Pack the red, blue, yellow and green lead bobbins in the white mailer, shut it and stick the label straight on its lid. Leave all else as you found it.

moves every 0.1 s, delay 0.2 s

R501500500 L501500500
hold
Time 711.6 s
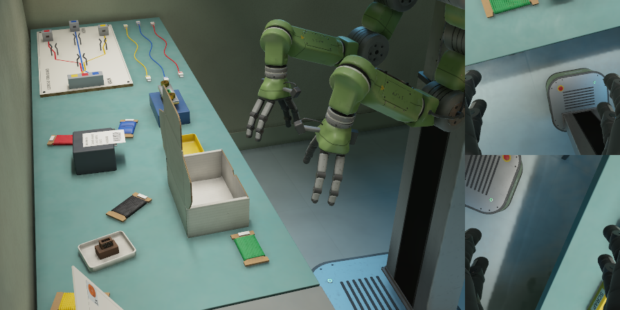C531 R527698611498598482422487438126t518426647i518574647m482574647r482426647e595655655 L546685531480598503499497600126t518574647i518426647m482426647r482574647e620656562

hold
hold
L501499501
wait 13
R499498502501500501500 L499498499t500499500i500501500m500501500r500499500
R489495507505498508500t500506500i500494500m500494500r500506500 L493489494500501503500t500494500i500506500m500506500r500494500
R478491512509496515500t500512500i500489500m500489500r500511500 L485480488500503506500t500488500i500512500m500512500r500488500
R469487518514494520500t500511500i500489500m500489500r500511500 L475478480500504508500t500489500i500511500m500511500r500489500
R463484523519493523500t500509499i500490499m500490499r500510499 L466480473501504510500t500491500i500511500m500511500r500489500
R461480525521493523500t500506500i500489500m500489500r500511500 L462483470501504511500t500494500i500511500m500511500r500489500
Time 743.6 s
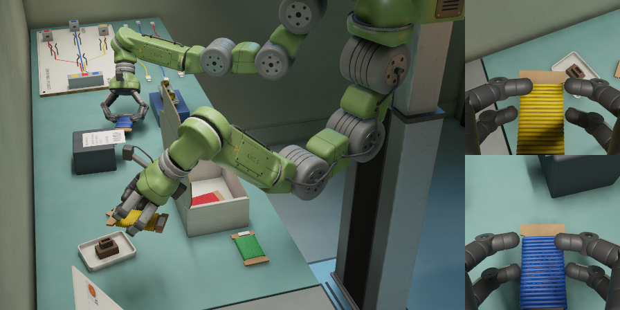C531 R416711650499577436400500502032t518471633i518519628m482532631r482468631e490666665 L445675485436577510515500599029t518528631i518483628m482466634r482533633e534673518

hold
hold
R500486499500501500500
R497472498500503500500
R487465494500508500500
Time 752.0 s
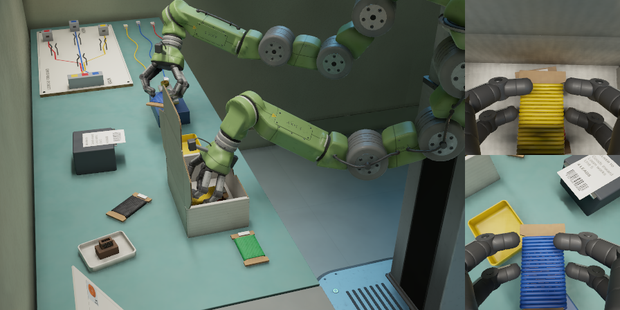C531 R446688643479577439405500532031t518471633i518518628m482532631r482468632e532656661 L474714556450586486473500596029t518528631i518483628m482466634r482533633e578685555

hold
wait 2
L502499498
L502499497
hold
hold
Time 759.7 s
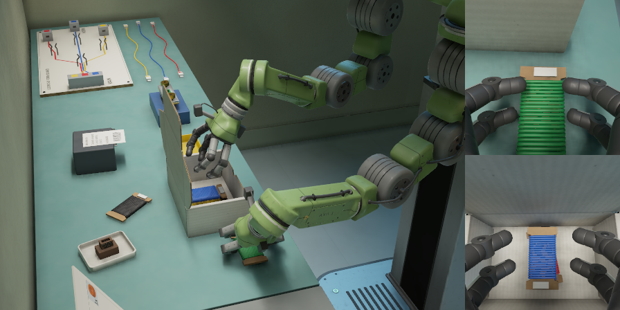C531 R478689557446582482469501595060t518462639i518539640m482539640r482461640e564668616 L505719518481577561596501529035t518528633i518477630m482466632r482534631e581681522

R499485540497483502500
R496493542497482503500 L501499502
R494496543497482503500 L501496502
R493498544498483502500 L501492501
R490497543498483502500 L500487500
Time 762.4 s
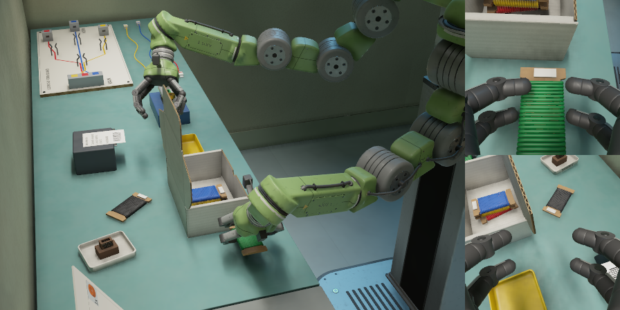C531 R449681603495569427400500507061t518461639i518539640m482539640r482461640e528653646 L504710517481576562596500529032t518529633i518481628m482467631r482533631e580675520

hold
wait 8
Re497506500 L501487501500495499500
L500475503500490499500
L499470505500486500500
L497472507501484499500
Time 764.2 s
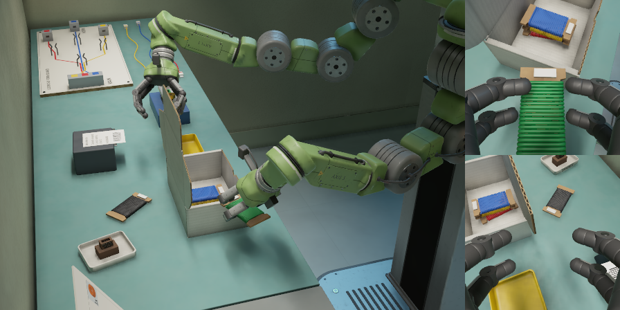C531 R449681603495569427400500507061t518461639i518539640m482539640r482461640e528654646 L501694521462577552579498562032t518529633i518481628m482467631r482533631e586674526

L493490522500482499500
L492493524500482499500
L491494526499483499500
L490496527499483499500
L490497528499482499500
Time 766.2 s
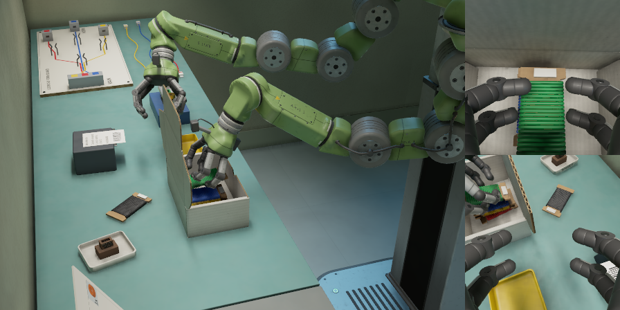C531 R449681603495569427400500507061t518461639i518539640m482539640r482461640e528654646 L475704558449585485472501596032t518529633i518482628m482467631r482533631e580676556

hold
hold
hold
hold
hold
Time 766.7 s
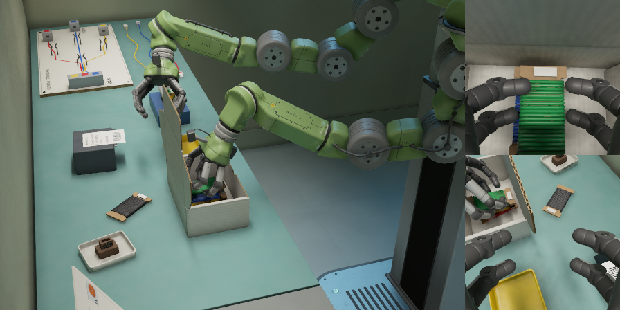C531 R449681603495569427400500507061t518461639i518539640m482539640r482461640e528654646 L474708558450586486472500596032t518529633i518482628m482467631r482533631e578677556

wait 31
L501498499
L501496499t500501501i500495504m500505501r500495501
L501495499t500506505i500486509m500499506r500501506
L501494500t500508505i500481510m500495507r500504507
L501492500t500507505m500495506r500505506
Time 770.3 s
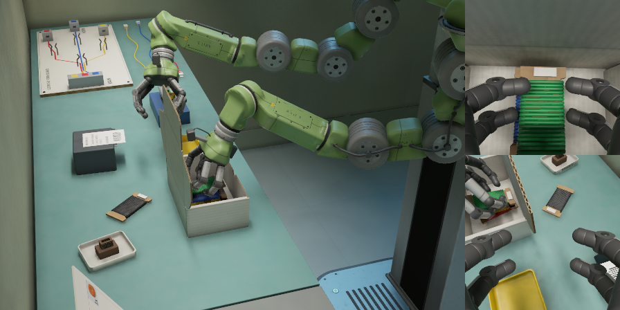C531 R449681603495569427400500507061t518461639i518539640m482539640r482461640e528654646 L474707558450586486472500596035t518530633i518479630m482466633r482534633e578677556

L502489500m500497503r500503503
L504480500t500503502
L506470500t500501500
L509460501499501503500
L513456499498503506500
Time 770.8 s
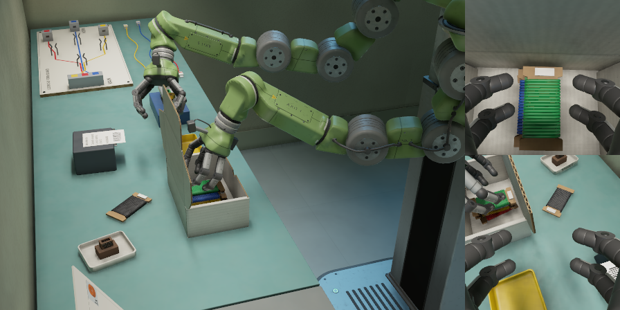C531 R449681603495569427400500507061t518461639i518539640m482539640r482461640e528654646 L475700558450586486472500596060t518539640i518462639m482461639r482539639e578675556

L517457491499508506500
L519463481499514504500
L520473472500517503500
L519481466500517503500
L517487463500518503500
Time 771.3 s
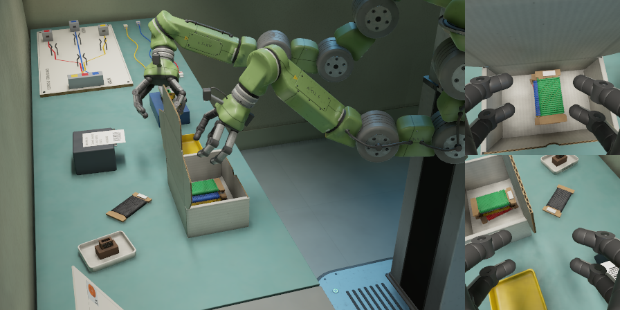C531 R449681603495568427400500507061t518461639i518539640m482539640r482461640e528654646 L482679554441581493487500599060t518539639i518462639m482461640r482539639e582671553

L517489461500518502500
L516490457501517502500e504498474
L514490455502517503500e500496472
L510491454503518503500e494493470
L506492454503518503500
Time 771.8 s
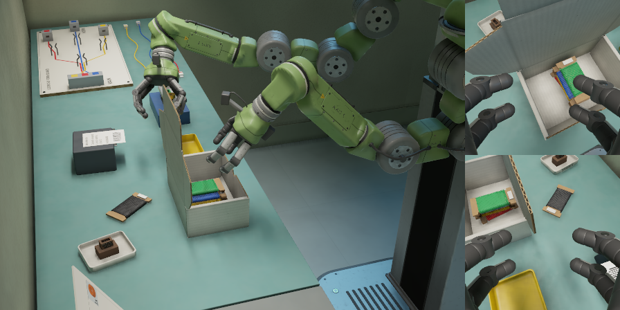C531 R449681603495568427400500507061t518461639i518539640m482539640r482461640e528654646 L491672533438577514520499598061t518539639i518462639m482461640r482538639e589671541

L501496458503517503500
L496498462502517503500
L491500467502517503500
L488503471501517503500
L486507475500517503500
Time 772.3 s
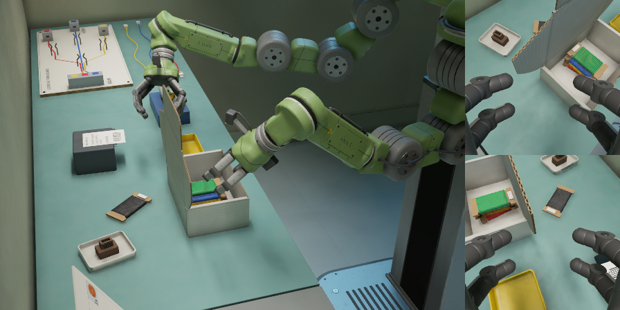C531 R449681603495569427400500507061t518461639i518539640m482539640r482461640e528654646 L491669511443573538552496585061t518539639i518462639m482461640r482538639e584665524

L483510479500517504500
L482513487500515504500
L481516496500513503500
L484518505500509502500
L488516510500505501500
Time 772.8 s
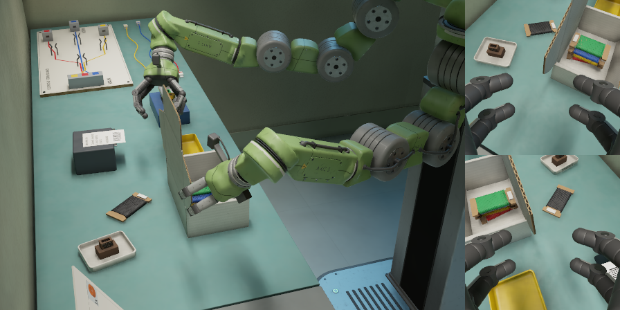C531 R449681603495569427400500507061t518461639i518539640m482539640r482461640e528654646 L482675500454569556576499565061t518539639i518462639m482461640r482538639e572655510

L494509508499502501500
L499502503
hold
hold
R502500498t500502497i500497496m500497496r500503496 L500501503500500500500t500498497i500503496m500503496r500497496
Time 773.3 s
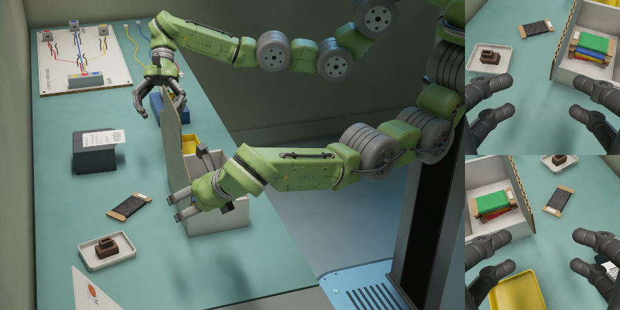C531 R449681603495569427400500507061t518461639i518539640m482539640r482461640e528654646 L478680503457568559581500559061t518539639i518462639m482461640r482538639e567655509

R503502495499499500500t500505493i500495493m500495493r500505493 L499502506t500495493i500505493m500505493r500495493
R503502494i500495493r500505493 L500502507500501500500i500505493
R503501495500499500500t500503496i500496495m500496495r500504495 L500502506t500497496i500504495m500504495r500496495
R503501495i500495497m500496497r500505497 L500502506500501500500i500504498m500504497r500496497
R503502495t500501498m500496498 L500502506t500499498i500504499m500504498r500496498
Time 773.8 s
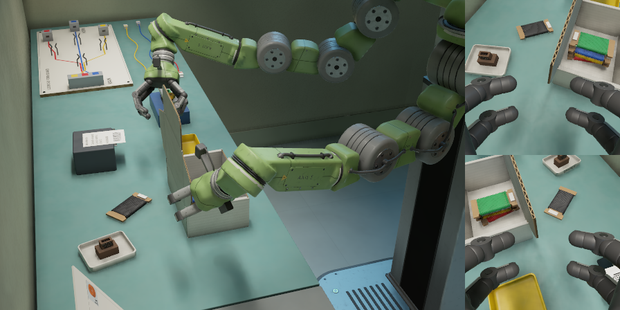C531 R450682601496568427400500506051t518466633i518533633m482533633r482467633e528655645 L477682505457568559581500558050t518534633i518468632m482467633r482533633e567656510

R503502495500499500500t500502498i500496499m500496499r500504499 L500502506500501500500t500498498i500505500m500504499r500496499
R503501494t500503499i500495500m500495500r500505500 L499502506t500497499i500505500m500505500r500495500
R503501494t500504500i500495500m500495500r500505500 L499501506t500496500i500505500m500505500r500495500
R503502495t500504500i500495500m500495500r500505500 L500501506500501500500i500505500m500505500r500495500
R503502496500499500500t500505500i500495500m500495500r500505500 L500502506t500494500i500505500m500505500r500495500
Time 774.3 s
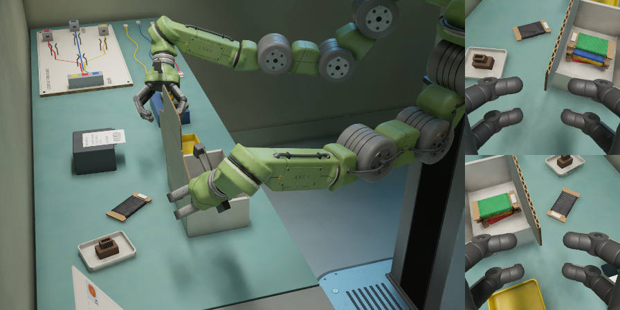C531 R451683598497568427400500505041t518469631i518527630m482527631r482473631e529656644 L476683508458568560582500557041t518531631i518474631m482473631r482527631e566656511

R503501496t500505500i500495500m500495500r500505500 L500502505i500505500m500505500r500495500
R502500496t500504500i500495500m500495500r500505500 L501501504t500495500i500505500m500505500r500495500
R502501497t500504500i500495500m500495500r500505500 L501500504t500496500i500505500m500505500r500495500
R502500499t500504500i500495500m500495500r500505500 L501500503t500496500i500505500m500505500r500495500
R503499500t500504500i500495500m500495500r500505500 L502500501t500496500i500505500m500505500r500495500
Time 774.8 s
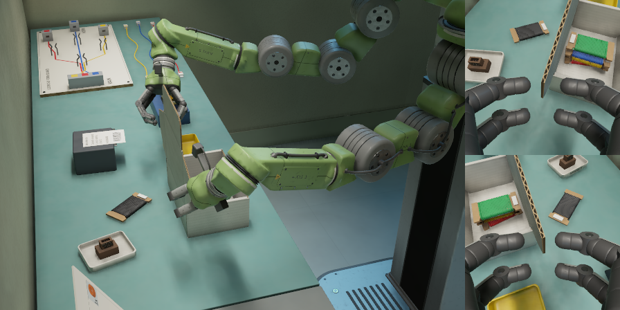C531 R451684595497568427400500504027t518476631i518519630m482520631r482481631e529656642 L476684510459568560583500556026t518523631i518481631m482480630r482520630e566657513

Rt500505500i500495500m500495500r500505500 Lt500496500i500505500m500505500r500495500
R502499501t500505500i500495500m500495500r500505500 L502499500t500495500i500505500m500505500r500495500
R502499501t500505500i500495500m500495500r500505500 L502499501t500495500i500505500m500505500r500495500
Rt500505500i500495500m500495500r500505500 L503499501t500495500i500505500m500505500r500495500
R503499501t500505500i500495500m500495500r500505500 Lt500495500i500505500m500505500r500495500
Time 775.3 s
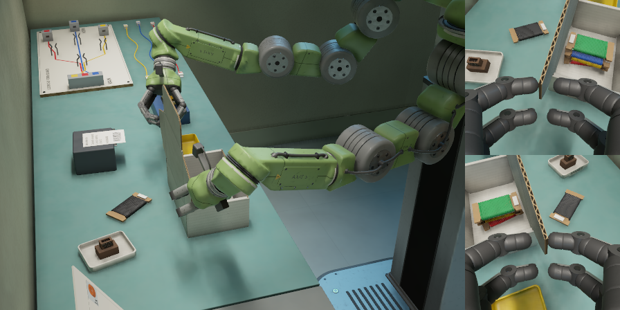C531 R452685595497568427400500504012t518483631i518512630m482512631r482488631e530657642 L476685510459568560583500556012t518517631i518489631m482488631r482512631e566658513

R504499501t500505500i500495500m500495500r500505500 L503499501t500495500i500505500m500505500r500495500
R508500501500505500500t500505500i500495500m500495500r500504500 L508499504501495500500t500495500m500505500r500495500
R514500501500511500500t500505500i500500499r500503500 L512500507500490500500t500500499i500501499m500501499r500499499
R517499500500513500500t500502498i500496497m500496497r500504497 L515499509500487500500t500497497i500507495m500506496r500494496
R517499499500513500500t500504496i500489493m500491493r500510493e514509498 L514499510500486500500t500494495i500513491m500511492r500489492e520524515
